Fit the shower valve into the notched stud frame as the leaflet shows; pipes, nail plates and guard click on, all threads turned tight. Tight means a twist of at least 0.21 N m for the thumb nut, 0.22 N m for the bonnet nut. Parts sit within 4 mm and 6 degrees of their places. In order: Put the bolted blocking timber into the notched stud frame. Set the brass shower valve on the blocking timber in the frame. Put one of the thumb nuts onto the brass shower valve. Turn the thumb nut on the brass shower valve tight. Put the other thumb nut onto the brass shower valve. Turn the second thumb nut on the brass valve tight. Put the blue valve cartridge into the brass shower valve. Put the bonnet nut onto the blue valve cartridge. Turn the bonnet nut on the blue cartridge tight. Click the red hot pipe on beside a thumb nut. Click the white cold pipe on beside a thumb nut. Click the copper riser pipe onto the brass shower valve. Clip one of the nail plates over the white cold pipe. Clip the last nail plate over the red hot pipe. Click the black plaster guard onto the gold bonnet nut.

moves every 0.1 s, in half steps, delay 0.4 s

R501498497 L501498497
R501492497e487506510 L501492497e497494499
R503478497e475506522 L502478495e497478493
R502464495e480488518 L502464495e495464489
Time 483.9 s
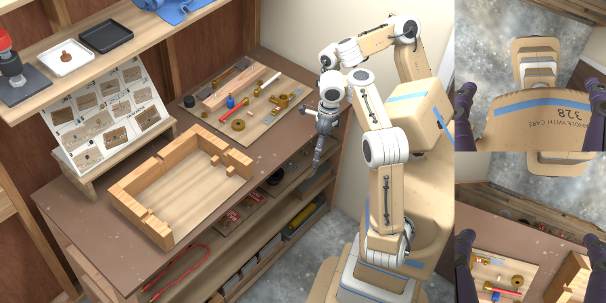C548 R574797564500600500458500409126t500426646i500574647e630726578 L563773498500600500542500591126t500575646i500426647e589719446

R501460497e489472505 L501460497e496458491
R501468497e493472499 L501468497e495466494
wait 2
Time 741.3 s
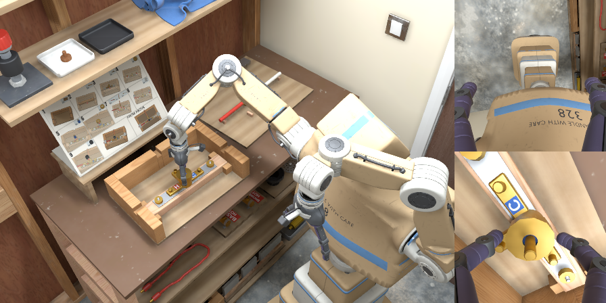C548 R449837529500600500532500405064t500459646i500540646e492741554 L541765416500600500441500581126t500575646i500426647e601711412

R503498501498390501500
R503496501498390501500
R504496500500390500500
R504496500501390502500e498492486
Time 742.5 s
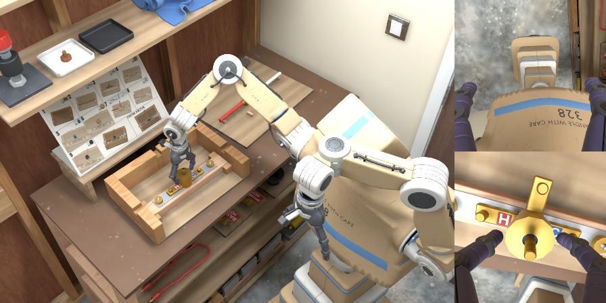C548 R449837529500600500537500593064t500459646i500540646e493734547 L541765416500600500441500581126t500575646i500426647e601711412

R503496501500396500500
R502498499500420500500
R502498499500452500500
R502496499500478500500
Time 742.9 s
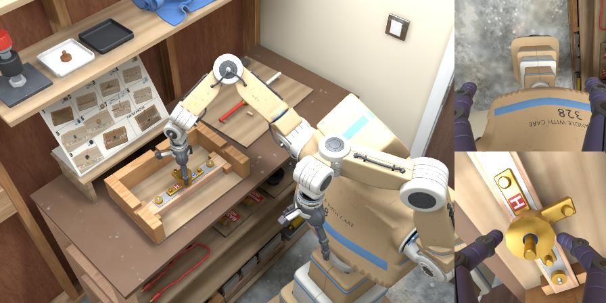C548 R449837529500600500458500591064t500459646i500540646e494734547 L541765416500600500441500581126t500575646i500426647e601711412

hold
hold
hold
Rt500505500i500495500
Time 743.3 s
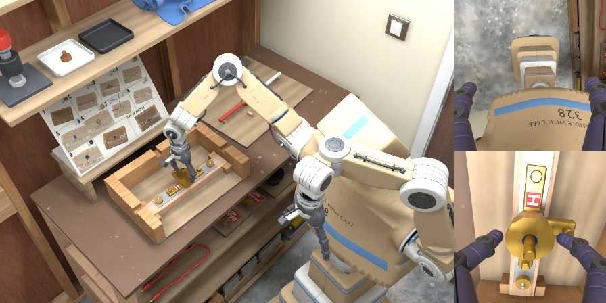C548 R449837529500600500425500566064t500459646i500540646e494733544 L541765416500600500441500581126t500575646i500426647e601711412

hold
Rt500505500i500495500
Rt500505500i500495500
Rt500499500i500495500
Rt500501500i500499500
Rt500512497i500483496
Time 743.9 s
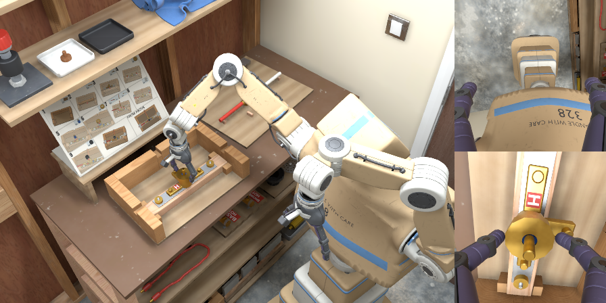C548 R449837529500600500425500566057t500463646i500536647e494733544 L541765416500600500441500581126t500575646i500426647e601711412

Rt500525494i500468490
Rt500532490i500458483
Rt500530490
Rt500531489i500457482
R503496501
hold
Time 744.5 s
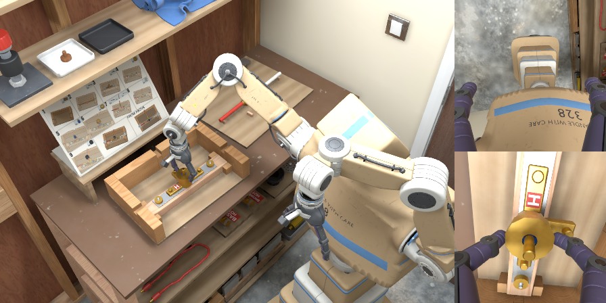C548 R449837528500600500425500566051t500466646i500533646e494733544 L541765416500600500441500581126t500575646i500426647e601711412

hold
R503496501500544500500
R503496501500590500500
R503496501501608502500
R503496501501612502500e495524527
R503496501500610500500
R503496501500610500500
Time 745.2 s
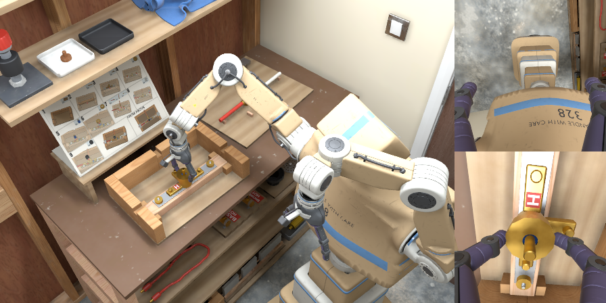C548 R449837528500600500440500580050t500466645i500533646e493734546 L541765416500600500441500581126t500575646i500426647e601711412

R503496501500608500500
R503496501501610502500
R503496501501610502500
R503496501500612500500
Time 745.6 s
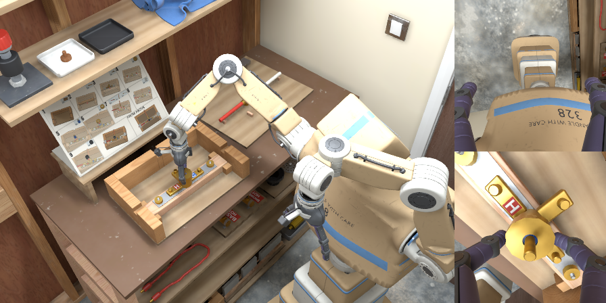C548 R449837529500600500517500599050t500466645i500533646e493738551 L541765416500600500441500581126t500575646i500426647e601711412

R503496501500612500500
R503496501500608500500
R503496501500610500500
R503496501500608500500
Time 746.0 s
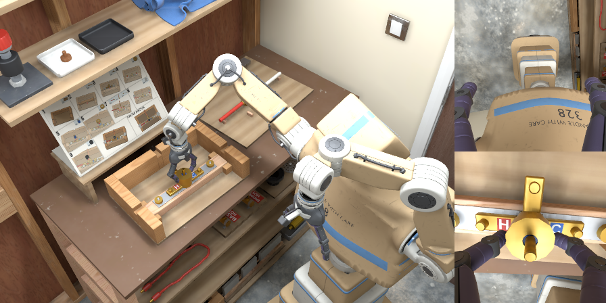C548 R449837529500600500583500556050t500466645i500533646e492742555 L541765416500600500441500581126t500575646i500426647e601711412

R503496501502608499500
R503496501502608499500
R504496500500610500500
R504496500501610502500
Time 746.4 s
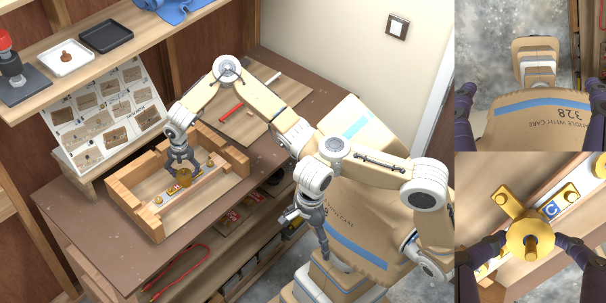C548 R449837529500600499598500478050t500467645i500533646e492746557 L541765416500600500441500581126t500575646i500426647e601711412

R504496500500610500500e497504497
R502496499500608500500
R502496499500608500500
R503496501500606500500e498496495
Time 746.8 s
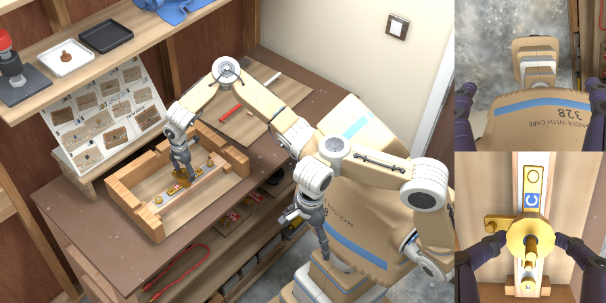C548 R449837529500600500552500415050t500467645i500533646e491749559 L541765416500600500441500581126t500575646i500426647e601711412

R503496501500584500500
R504496498500560500500
R502496499500548500500
R503496501500544500500
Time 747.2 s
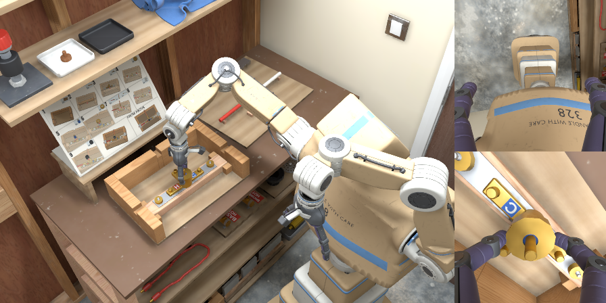C548 R449837529500600500476500403050t500467645i500533646e491749559 L541765416500600500441500581126t500575646i500426647e601711412

R502496499501546502500e499492494
R502496499501542502500
R504496498500528500500
hold
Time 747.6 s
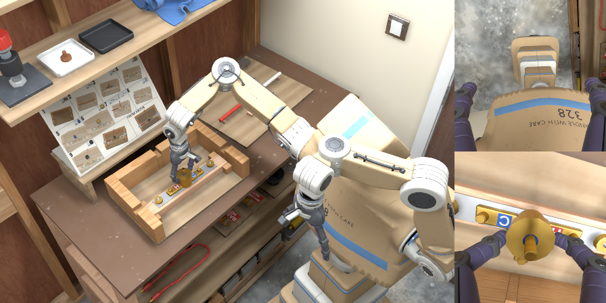C548 R449837529500600500437500423050t500467645i500533646e491750559 L541765416500600500441500581126t500575646i500426647e601711412

hold
R502496499500516500500
R502496499500528500500
R503496501500522500500
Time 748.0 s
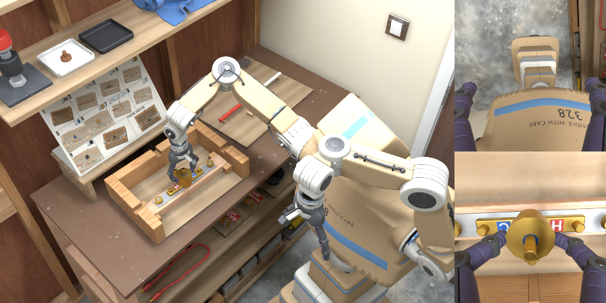C548 R449838529500600500420500439050t500467645i500533646e491749558 L541765416500600500441500581126t500575646i500426647e601711412

hold
hold
R504496498
Rt500523494i500466489
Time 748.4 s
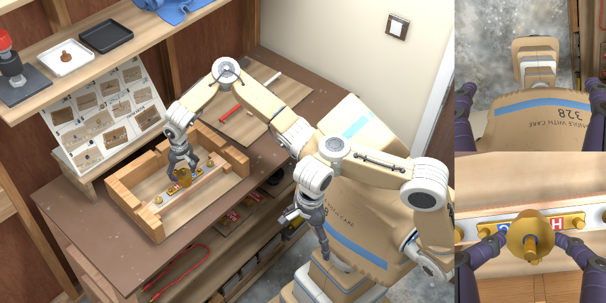C548 R449838529500600500415500448050t500467645i500533646e491749558 L541765416500600500441500581126t500575646i500426647e601711412

Rt500508499i500488498
Rt500499500i500501500
Rt500497500i500503500
Rt500496500i500505500
Rt500491500i500509500
hold
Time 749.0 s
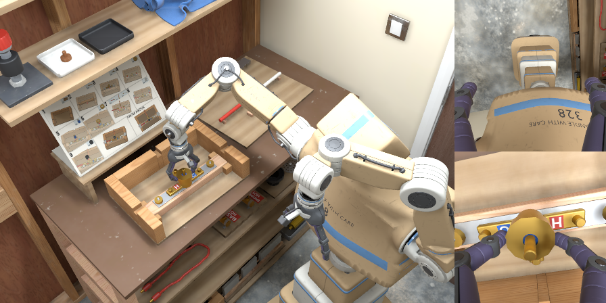C548 R449837529500600500414500449052t500466646i500534646e491749558 L541765416500600500441500581126t500575646i500426647e601711412

Rt500495500i500504500
Rt500499500
hold
hold
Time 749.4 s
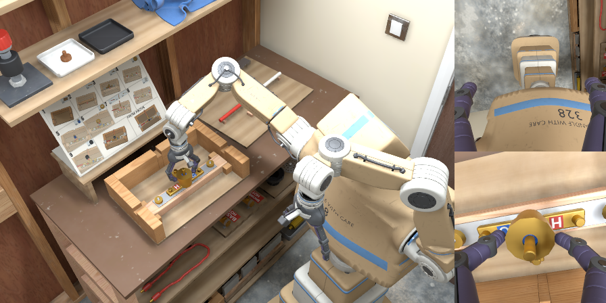C548 R449837529500600500413500450065t500459646i500541646e491749558 L541765416500600500441500581126t500575646i500426647e601711412

hold
R508472512500496500500t500512500i500488500e513476499
R511450530500488500500e527462505
R510452555500476500500t500512500i500488500e534464511
R502472576500468500500t500504500i500499500e530476513
R500486590502464499500t500508499i500488498
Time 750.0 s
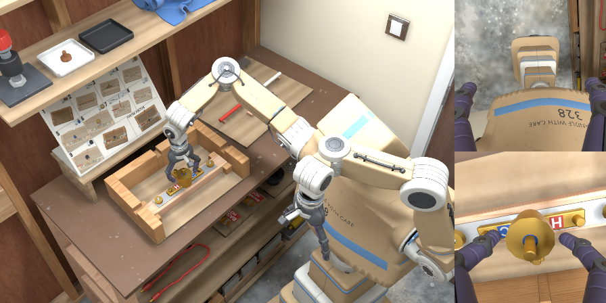C548 R449836529500600500414500449066t500458646i500541647e492747559 L541765416500600500441500581126t500575646i500426647e601711412

R501494594503462501500t500504500i500495500
R508498595503462501500t500504500
R514498599500462500500t500506499i500492499
R525496598502462499500t500517495i500476492
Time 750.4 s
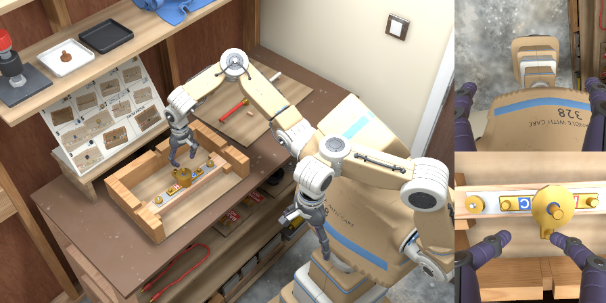C548 R449829544500600499427500432044t500470646i500531646e499742562 L541765416500600500441500581126t500575646i500426647e601711412

R534498592503462501500t500505499i500492498
R543498588503464501500t500495502i500507502
R550496585503464501500
R557496582502462499500i500510503
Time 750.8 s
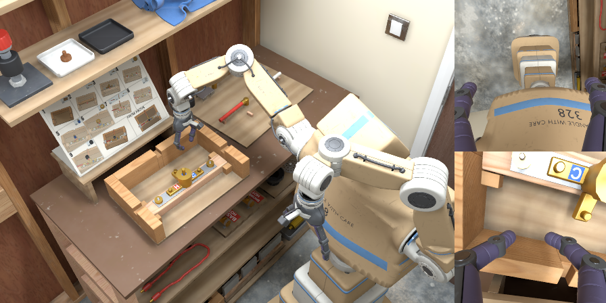C548 R451829565500600499448499414022t500480644i500519645e504742568 L541765416500600500441500581126t500575646i500426647e601711412

R560496574502462499500
R562498568502462499500
R565496565503462501500
R568496561500462500500
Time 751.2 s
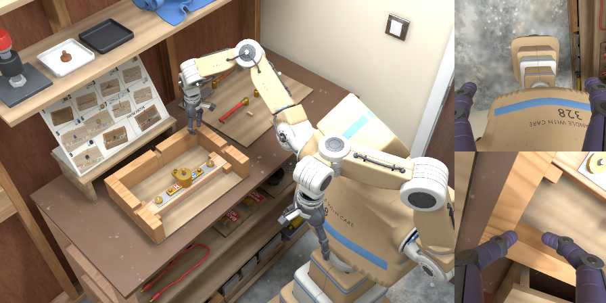C548 R460829584500600499473499404032t500475646i500524646e513740573 L541765416500600500441500581126t500575646i500426647e601711412

R567496555500464500500
R564498552502464499500
R563500550502462499500
R557502557502462499500
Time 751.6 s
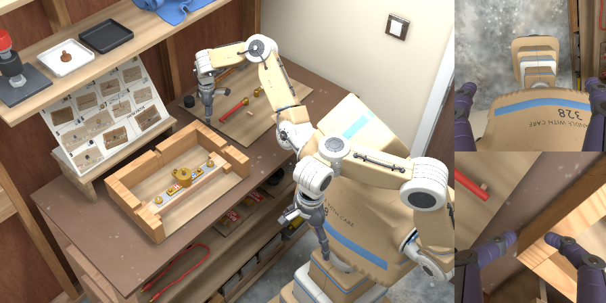C548 R473830598500600499501499400033t500475646i500525647e522738575 L541765416500600500441500581126t500575646i500426647e601711412

R551506564501464502500
R545510570501464502500
R542514573502462499500
R539516575502462499500
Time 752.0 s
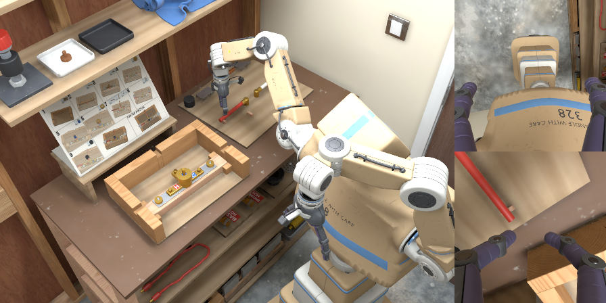C548 R486830610500600500528500404033t500475646i500525647e528736576 L541765416500600500441500581126t500575646i500426647e601711412

R540520578502462499500
R539524575503464501500
R537526571501466502500
R530528557501474502500
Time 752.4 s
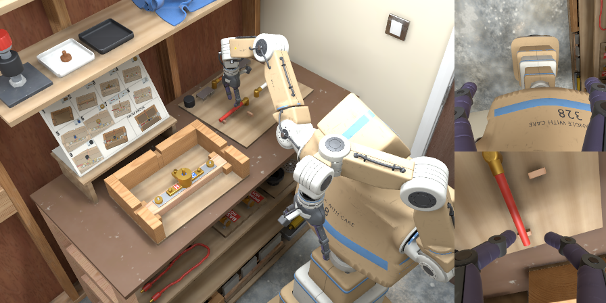C548 R494834626500600499553499415033t500475646i500525647e527741579 L541765416500600500441500581126t500575646i500426647e601711412

R522530538503480501500
R511518519
R505504506502496499500
hold
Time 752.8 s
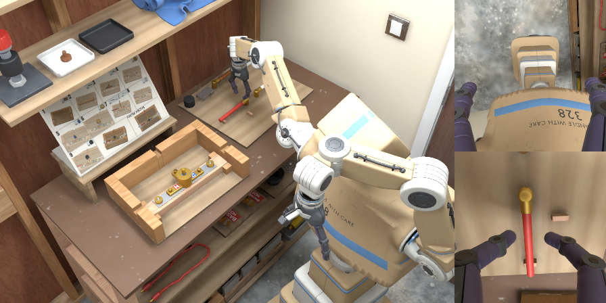C548 R501840640500600499572499430033t500475646i500525647e524753584 L541765416500600500441500581126t500575646i500426647e601711412

hold
hold
hold
R504518494
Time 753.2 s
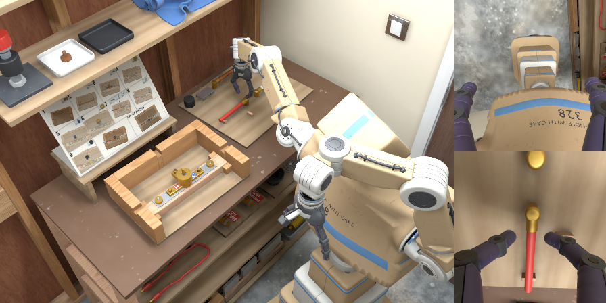C548 R503842643500600499575500434033t500475646i500525647e524756586 L541765416500600500441500581126t500575646i500426647e601711412

R503538492
R502544495
R503538497
R503526497
R504512498
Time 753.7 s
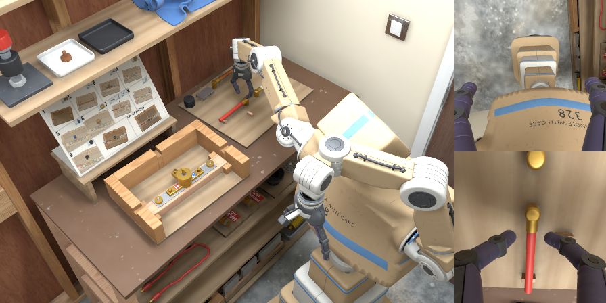C548 R503845643500600500575500434034t500475646i500525647e524758586 L541765416500600500441500581126t500575646i500426647e601711412

R504502498
hold
hold
hold
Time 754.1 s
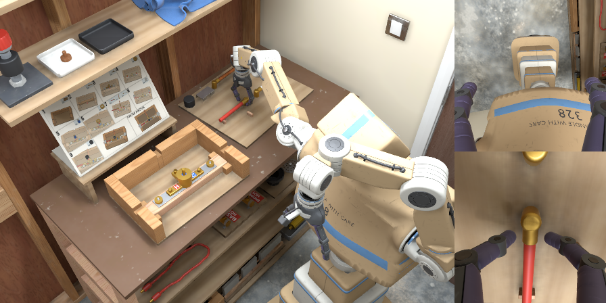C548 R503853642500600499575500434034t500475646i500525647e524762587 L541765416500600500441500581126t500575646i500426647e601711412

Rt500505500i500495500
hold
Rt500505500i500495500
Rt500505500i500495500
Rt500505500i500495500
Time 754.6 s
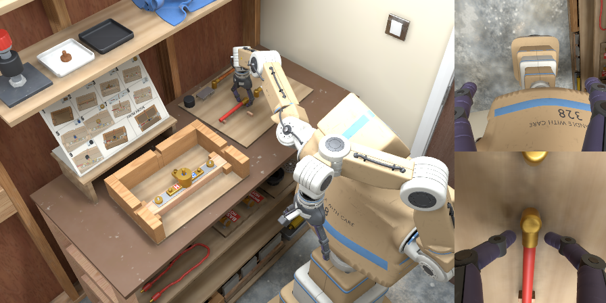C548 R503853642500600500575500434032t500476646i500524647e524762587 L541765416500600500441500581126t500575646i500426647e601711412

Rt500505500i500495500
Rt500505500i500495500
Rt500506498i500491497
Rt500518491i500473486
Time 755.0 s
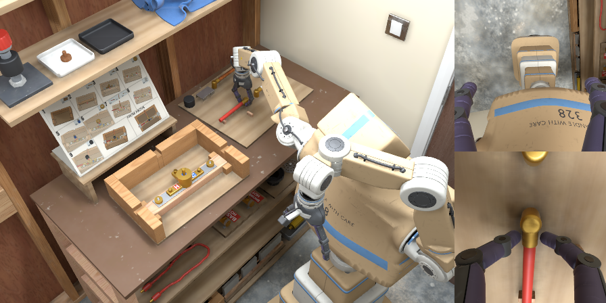C548 R503853642500600500575500434019t500483646i500518647e524762587 L541765416500600500441500581126t500575646i500426647e601711412

Rt500529483i500459473
Rt500531481i500456469
Rt500531481i500456469
Rt500530482
hold
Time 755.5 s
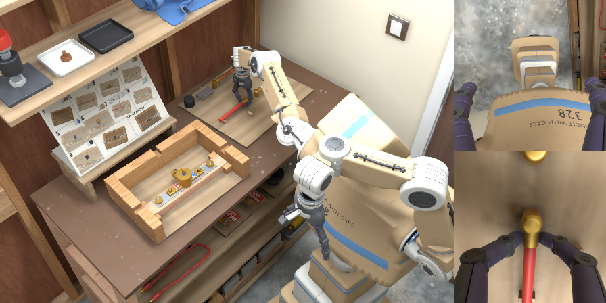C548 R503853643500600500575500434013t500486646i500515646e524762587 L541765416500600500441500581126t500575646i500426647e601711412

hold
R498468492
R493438481
R485420463500502500500
R472422444
